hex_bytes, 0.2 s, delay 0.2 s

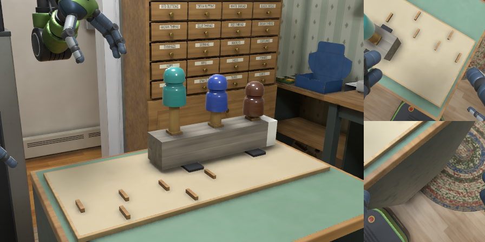R -372 350 702, 56 81 -13, -13 -7 -99, 126, tips 0 -75 146, 12 74 147, -12 74 147. L -176 131 856, 43 85 -30, -57 0 -82, 99, tips 0 59 146, 12 -57 147, -12 -58 147. Base. Camera 433, 0 32 95, 100 -2 0

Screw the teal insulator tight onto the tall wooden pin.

done
